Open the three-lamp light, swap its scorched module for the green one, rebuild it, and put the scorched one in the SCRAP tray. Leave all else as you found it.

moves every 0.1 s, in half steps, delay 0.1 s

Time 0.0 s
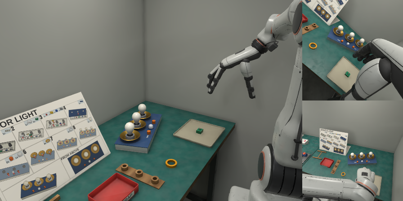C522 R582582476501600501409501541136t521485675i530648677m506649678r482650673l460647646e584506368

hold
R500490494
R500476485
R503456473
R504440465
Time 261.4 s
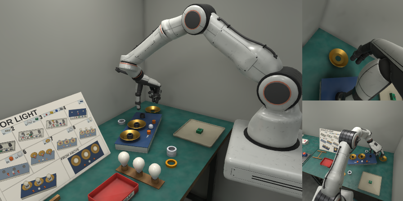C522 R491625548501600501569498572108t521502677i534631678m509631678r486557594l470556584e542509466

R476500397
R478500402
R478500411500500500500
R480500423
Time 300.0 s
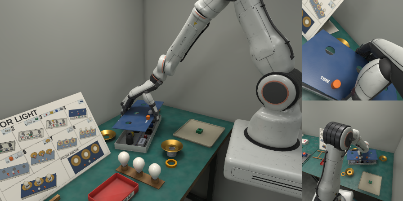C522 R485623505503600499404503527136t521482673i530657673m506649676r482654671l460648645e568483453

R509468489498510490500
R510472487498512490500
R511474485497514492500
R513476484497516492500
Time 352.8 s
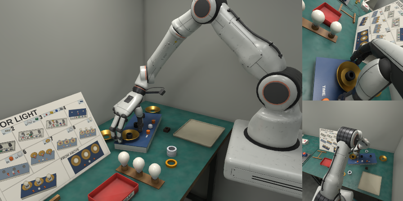C522 R472637485497600500430498428110t522499677i534631678m509630678r486560587l469557577e550501465

R503478499t500503500r500500503l501498504
R502458501500504500500r500499502l501500503
R500436500500516500500
R501418498500530500500r500499501l500500502
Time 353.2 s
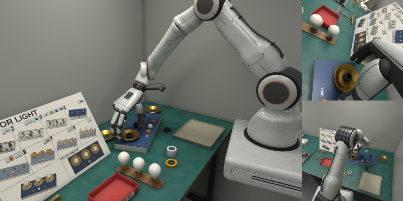C522 R473631486497600500428497430109t522501677i534631678m509631678r486560591l470555583e552498464

R498402499500544500500r500499501
R493396501500556500500r500499501
R481398509498562499500r500499501
R467410517499562497500r500499501
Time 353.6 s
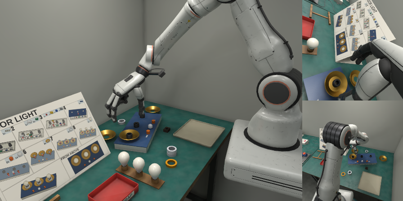C522 R471610486497600500408497461108t522501677i534631678m509631678r486558592l469555584e564485453

R455436525501558498500r500499501
R450464527500550500500r500499501
R447482528500546500500
R449496529503542499500
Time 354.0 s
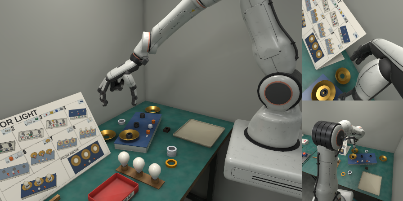C522 R461597492498600500400498503108t522501677i534631678m509631678r486557594l469555584e568480445

R454506527504538502500
R460514523504534502500
R466522519502530501500
R475526513502528501500
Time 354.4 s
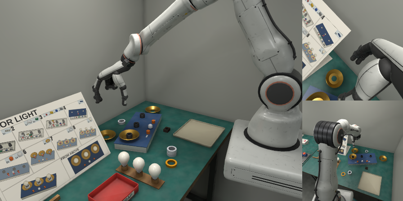C522 R451599497498600501405498531108t522501677i534631678m509631678r486557594l469555584e563482445

R480530511503526499500
R485532509503524499500
R488534508504522502500
R492534508504522502500
